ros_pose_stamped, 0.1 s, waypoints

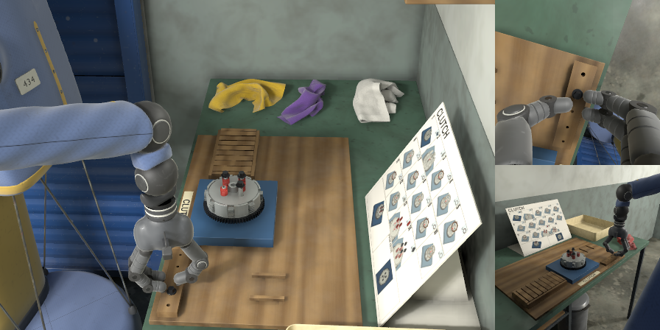R 603 -374 840, 0 0 -100, -92 -39 0, 15, tips 0 -19 159, 15 18 161, -15 18 160. Base. Camera 1049 -1318 1805, -23 80 -56, 96 26 -3
pose: {position: {x: 0.6029, y: -0.3741, z: 0.8398}, orientation: {x: -0.833, y: 0.553, z: -0.002, w: 0.001}}
gripper: {position: 0.0150}
thumb: {thumb_x: 0.0000, thumb_y: -0.0193, thumb_z: 0.1586}
index: {index_x: 0.0152, index_y: 0.0180, index_z: 0.1605}
middle: {middle_x: -0.0152, middle_y: 0.0182, middle_z: 0.1599}
base: {forward: 0.0000, left: 0.0000, turn_left: 0.000}

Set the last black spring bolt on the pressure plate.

pose: {position: {x: 0.6033, y: -0.3745, z: 0.8337}, orientation: {x: -0.834, y: 0.552, z: -0.004, w: 0.002}}
gripper: {position: 0.0146}
thumb: {thumb_x: 0.0000, thumb_y: -0.0196, thumb_z: 0.1587}
index: {index_x: 0.0152, index_y: 0.0182, index_z: 0.1603}
middle: {middle_x: -0.0152, middle_y: 0.0181, middle_z: 0.1607}
base: {forward: 0.0001, left: 0.0001, turn_left: 0.001}
